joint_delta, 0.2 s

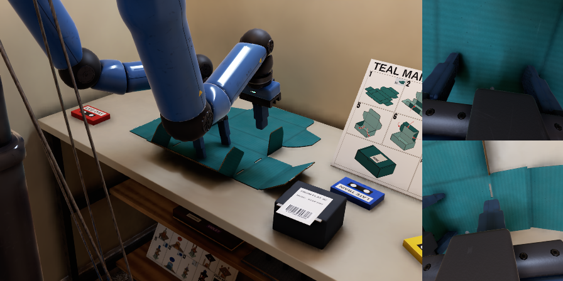R joints -13 15 93 -2 -96 10, 555 -118 119, 20 0 -98, 3 -100 0, 0. L joints -19 18 70 14 -83 -72, 515 10 18, 0 -26 -97, -100 0 0, 94. Torso joints 753. Base. Camera -430 -801 680, 67 58 -46, 66 -75 2

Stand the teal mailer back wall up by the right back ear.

R508545421490597494500 L500501478502521493501 B500500500
